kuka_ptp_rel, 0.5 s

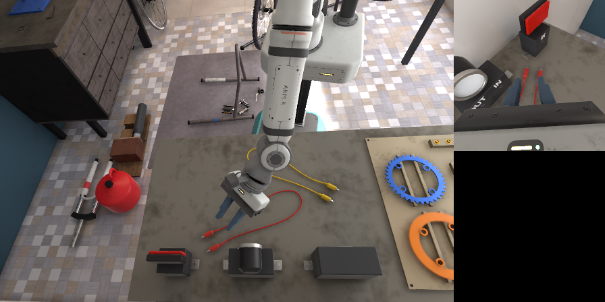R joints 0 46 99 -105 26 -49, 761 -82 973, 61 -42 -67, -56 -83 1, 30. Torso joints 585. Camera 924 51 1635, -47 -24 -85, -27 96 -12

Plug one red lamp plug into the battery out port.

PTP_REL {A1 0.86, A2 1.14, A3 -0.74, A4 -3.52, A5 -1.86, A6 1.87}
